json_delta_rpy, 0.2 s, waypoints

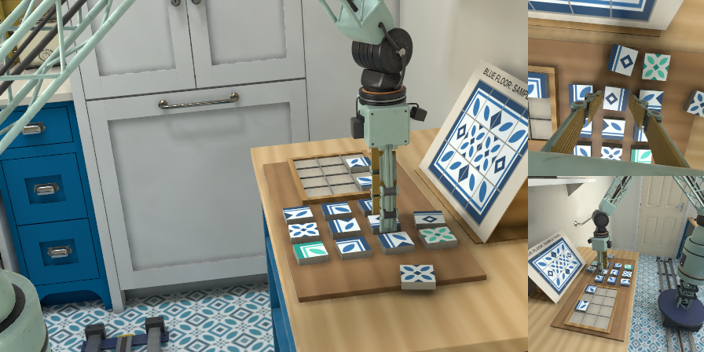R 754 380 46, 0 0 -100, -7 -100 0, 69. Camera 420 -867 667, 7 92 -38, 99 -11 -8

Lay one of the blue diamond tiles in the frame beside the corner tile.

{"arm": {"position": {"x": -0.1, "y": -0.1, "z": 0.0}, "grip": 0.30}}
